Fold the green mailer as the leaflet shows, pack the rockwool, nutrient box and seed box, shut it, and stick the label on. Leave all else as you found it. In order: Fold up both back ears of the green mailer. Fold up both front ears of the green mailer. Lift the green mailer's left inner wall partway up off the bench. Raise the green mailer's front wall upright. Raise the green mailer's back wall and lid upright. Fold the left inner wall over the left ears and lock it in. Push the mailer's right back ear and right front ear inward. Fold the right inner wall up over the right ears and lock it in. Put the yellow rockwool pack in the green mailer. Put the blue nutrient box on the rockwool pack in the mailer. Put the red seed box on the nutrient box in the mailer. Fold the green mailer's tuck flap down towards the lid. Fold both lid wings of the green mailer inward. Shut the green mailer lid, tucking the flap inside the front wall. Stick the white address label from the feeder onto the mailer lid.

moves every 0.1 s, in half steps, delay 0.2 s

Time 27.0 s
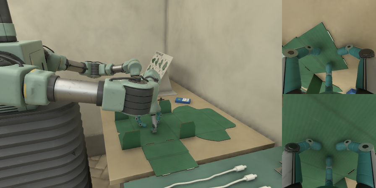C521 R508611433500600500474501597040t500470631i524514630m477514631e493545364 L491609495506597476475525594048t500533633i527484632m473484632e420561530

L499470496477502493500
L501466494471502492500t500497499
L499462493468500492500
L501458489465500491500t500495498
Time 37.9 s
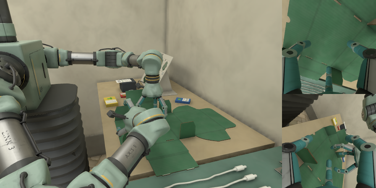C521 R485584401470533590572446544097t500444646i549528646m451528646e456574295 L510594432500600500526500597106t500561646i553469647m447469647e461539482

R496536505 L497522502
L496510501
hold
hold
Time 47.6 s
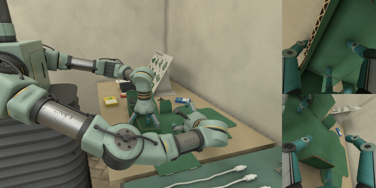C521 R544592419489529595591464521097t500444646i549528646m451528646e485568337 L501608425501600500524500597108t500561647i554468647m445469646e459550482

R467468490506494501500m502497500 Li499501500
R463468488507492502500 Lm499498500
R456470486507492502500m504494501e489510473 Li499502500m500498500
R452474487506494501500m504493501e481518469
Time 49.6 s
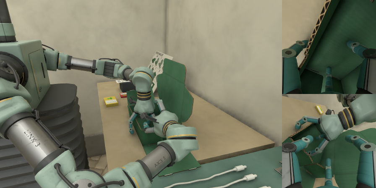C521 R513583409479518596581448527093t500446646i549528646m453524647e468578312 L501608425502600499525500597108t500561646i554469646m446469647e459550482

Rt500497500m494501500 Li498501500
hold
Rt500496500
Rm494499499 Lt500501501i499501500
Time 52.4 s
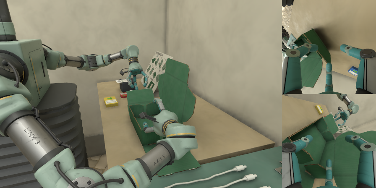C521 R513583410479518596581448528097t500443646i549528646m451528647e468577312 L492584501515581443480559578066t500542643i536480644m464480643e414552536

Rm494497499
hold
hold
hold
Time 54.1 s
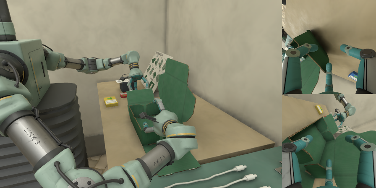C521 R513583410479518596581448527097t500444647i549528646m451528647e468577312 L493590496516581443479559578066t500542643i536479644m464480643e415556535

Rm494498499 L521470426488500497500
L522470412486500495500
L521476413488500497500
L520484418
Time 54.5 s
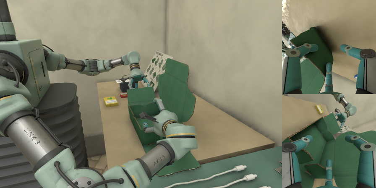C521 R513583410479518596581448528096t500444647i549528646m451528647e468577312 L496586485517577438480564574066t500542643i536480644m464480643e419558532

L521486423
L521488423
L521492423499500498500
L517502431496500498500
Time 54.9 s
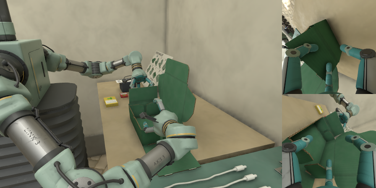C521 R513583410479518596581448527096t500444647i549528646m452528647e468577312 L500584472517574436480567572066t500542643i536480643m464480643e424561527

L515512441493500498500
L510522457i501499500
L507526467i501498500
L506530478503500500500m500498501
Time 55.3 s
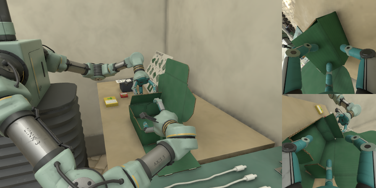C521 R513583410479518596581448527096t500444647i549528646m452528647e468577312 L502585462518573434481569570066t500542643i535481643m464481643e428564522

L503532485512500503500
L501530489526500508500i501498501
L500526490540500512500i500500501
L500520490552500515500i500501500m499499501
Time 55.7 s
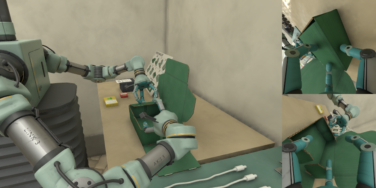C521 R513583410479518596581448527096t500444647i549528646m452528647e468577312 L503590459517576437480565573067t500541643i536478643m465479643e430565520

L501520492559500517500
L500516497565500518500
L501516502569500520500m500501500
L499512506573500519500i500502500
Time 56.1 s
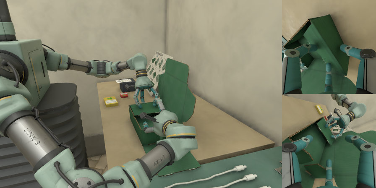C521 R513583410479518596581448527096t500444647i549528646m452528647e468577312 L503594458509593464476537590068t500541643i536478643m464478644e439554515

Rt500497500 L498510507570500519500m500502500
Rm493499500 L498506507551500514500i499502501m500502500
Lm500502500
L499502506510500503500m500503500
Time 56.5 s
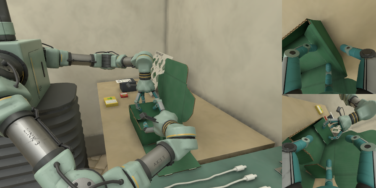C521 R513583409479518596581448527096t500444647i549528646m452527647e468577312 L503596459499600502474497596068t500541643i536478643m464478644e451541505

Li499503500
Rm493500499
hold
L503498500510504500500
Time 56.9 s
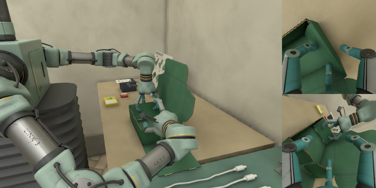C521 R513583410479518596581448527096t500444647i549528646m451528647e468577312 L503596460498600507474493596067t500541643i536479644m464478644e452539503

L512494499526510500500m500503499
Rt500496500 L519490495541518501500
L525488493551522501500i498504499m500501499e544438413
L525488493554522501500i497504499m500499500e544438400
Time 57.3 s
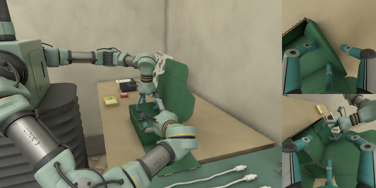C521 R513583410479518596581448527096t500444647i549528646m451528647e468577312 L504596460498598518478482596067t500541643i537478644m464481643e455536498

Re498508507 L524488494555522503500i497505499m500498500e538438392
Rm493500498 L524490494555522503500
L522492496555522503500i497505500
Rt500497499 L517496492544528501500
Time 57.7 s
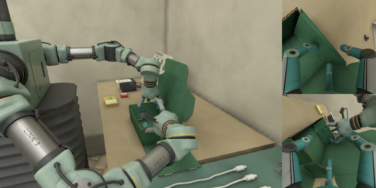C521 R513583409479518596581448527096t500444647i549528646m452528647e468577312 L509594459501588548491452587067t500541643i536479643m465480643e462525481

L505498491526538500500e506484462
L494508489508540501500e499480498
L491516495500532500500e499492511
L493522498498520501500i500502500
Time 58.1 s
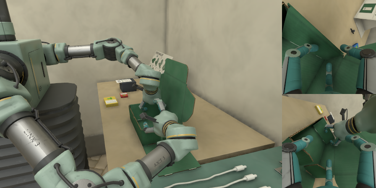C521 R513583409479518596581448527095t500445646i549528646m452528646e468577313 L511593457511577563506436576065t500541643i534481643m465480643e463521471

Rt500496500m492500500 L497526500498514501500i502500501
L500526500498512501500
Rt500495500 L498526501500510500500i505497502
L496522501499508498500
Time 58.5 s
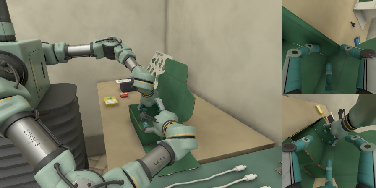C521 R513583410479518596581448527097t500444647i549528646m451528647e468578313 L511596457517577562514436575063t500542643i532483642m465480643e463522472

L496520501i506496502
Rm494499499 L498512504497500500500t500497500i507496502
L498500507498496501500t500495501
Rm495499499 L497488510499490498500t500494500i507497501
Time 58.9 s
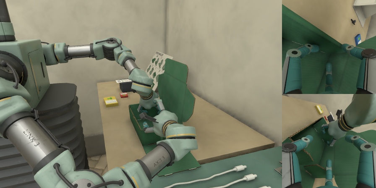C521 R513583409479518596581448527097t500444647i549528646m450529647e468578313 L511597456520575562516435574067t500545643i533481643m465480643e463523472

L496480511499484498500t500494500i507498501
L494482512499484498500
Rt500496499 L494492512499488498500t500499500
L491506512500498500500t500502500i504503500
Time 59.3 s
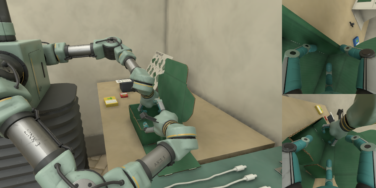C521 R513583410479518596581448527097t500443647i549528646m451528647e468578313 L511595458516575564509434574067t500539643i537476644m465480643e463521471

L490516510498510501500
L486520508498522501500i503504500
Rt500496500m494499500 L485520509498534501500i504504501
L481518512500542500500i505503502
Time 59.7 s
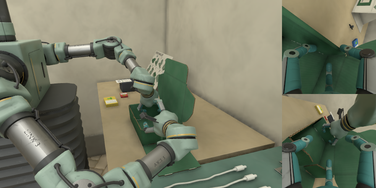C521 R513583409479518596581448527096t500444646i549528646m451528646e468578313 L510596458518575564511434574066t500541643i535478643m465480643e463521473

L481512512500546500500
L481510512498546501500i508502503
Rm496498500 L484508512498540501500t500497500i510502503
L486508511498530501500t500497500i512502503
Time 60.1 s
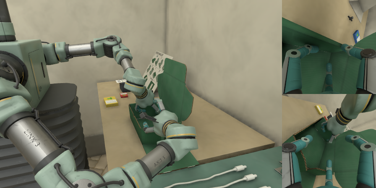C521 R513583410479518596581448527098t500443647i549528646m450530647e468578313 L509597459534574558529434569065t500543644i531480642m465480643e461520480

Rm497497499 Li513501502
Rt500502500i496498500m502497500 L495504506498506501500t500499500i514500502
Rt500507500i491495500m507494500 L497500502498496501500t500501500i516500502
Rt500509500i489494500m510493500 L498498501t500501500i517499502
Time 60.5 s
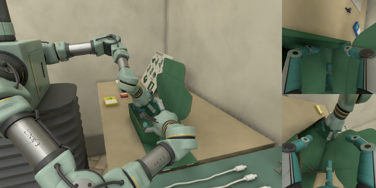C521 R513583410479517596581448527097t500444647i548528646m450530647e468578313 L508597459540575553537434565062t500540644i530481643m465480643e460519484

Rt500504500i494497500m506494500 L497498500500496500500i515499502
Rt500498500i500501500m501497500 Li512499501
Rt500495500i504502500m497500500 Li508499501
Rt500494500i505503500m496501500 Li506499500
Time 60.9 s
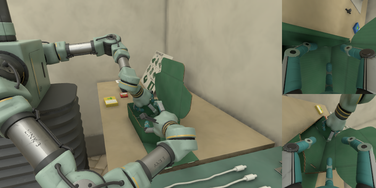C521 R513584410479517596582449527078t500453647i540523646m459524647e468578313 L508597459539575554536434566069t500541644i541480645m465480643e460518483

Rt500494500i505502500m496502500 Li505499500
Rm496502500 Li503499500
Ri503501500m496502500 Li502499500
Rt500495500i502501500 L496502501i501499500
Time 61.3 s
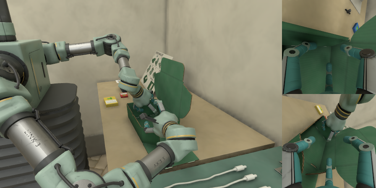C521 R513584410479517596582449527085t500450647i545526646m457526647e468578313 L508597459539575554536434566069t500541644i541480644m465480643e460518483

Rm496501500 Li500499500
Ri501501500
Li499499500
hold
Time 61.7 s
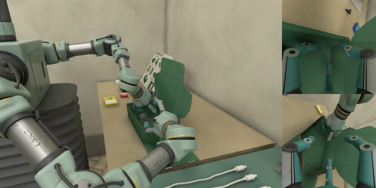C521 R513584410479518596582449527088t500449647i547527646m455527647e468578312 L508597459538575554536434566068t500541644i539479644m465480643e460519483

Li499500500
Li499500500
Rm497501500 L498498501500498497500
L495492504504486489500e506490475
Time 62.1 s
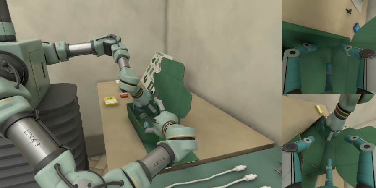C521 R513584410479518596582449527089t500449647i547527647m455527647e468578312 L508597459538575554536434566067t500541644i537479644m465480643e460519483

L494484505510470480500i500501500e512486447
L491482512514440479500
L492484519512414483500
Rt500496500 L488492524505394494500
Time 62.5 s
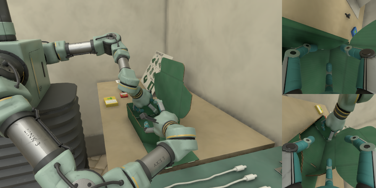C521 R513584410479518596582449527090t500449647i547527647m454527647e468577313 L507595460536569562520429567066t500541644i535479643m465480643e462517477

L484496528496392501500i502501500
L481504525485414509500
L482510519474444512500
L489518511471480512500
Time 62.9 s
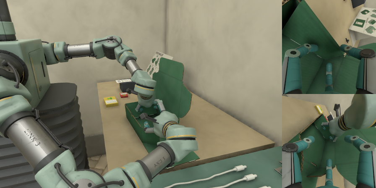C521 R513584410479517596582449527091t500449647i547527647m453528647e468577313 L504595464495569572478429567066t500541644i535480643m465480643e464522468

L495522506472504509500
L500518503481512505500i503500501
L498512501490510503500i503499501
hold
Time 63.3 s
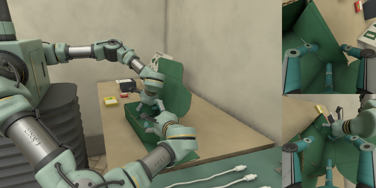C521 R513584410479518596582449527091t500449647i547527647m453528647e468577313 L502598465485579560477439576067t500543644i535480643m465480643e463524474

Lt500497500
Lt500496499
L498500501500504500500t500495499i502499501
L496500498500516500500
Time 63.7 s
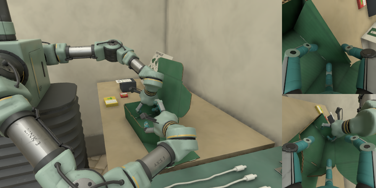C521 R513584410479518596582449527091t500449647i547527646m453528647e468577313 L502599465485580559479440577068t500544644i536480643m465480643e463525474

L495502496500528500500t500495499
L493502498500542500500t500495499
L496502501497548500500
L497502502500552500500t500494499
